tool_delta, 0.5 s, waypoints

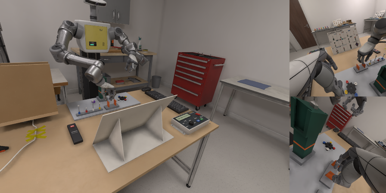R -221 466 926, 0 100 1, 77 0 64, 18, tips 16 33 134, 25 68 135, 7 68 135, -11 44 72. L -111 313 1154, -33 91 -24, -60 0 80, 22, tips 15 -24 122, 17 -78 123, 7 -47 80, -11 -44 71. Base. Camera 557, 4 42 91, 100 -10 0

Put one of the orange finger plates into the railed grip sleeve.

R500499522501499500501t500500500i500500500m500500500r500500500 L500500500500500500499t500500500i500500500m500500500r500500500 B500500500
